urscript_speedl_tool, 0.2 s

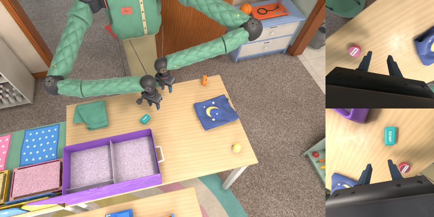R -110 1141 711, 8 100 -5, -84 9 53, 46. L -36 1140 829, 8 100 -6, 85 -10 -52, 44. Base. Camera 2048, -5 85 52, 100 5 0

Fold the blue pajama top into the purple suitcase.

speedl(in_tool([-0.057, -0.222, 0.022, 0.03, -0.07, -0.59]), a=5) # right
rq_move(149) # right
speedl(in_tool([0.053, 0.137, 0.016, 0.00, 0.05, -0.58]), a=5) # left
rq_move(144) # left
set_base([0.000, 0.000, 0.00])
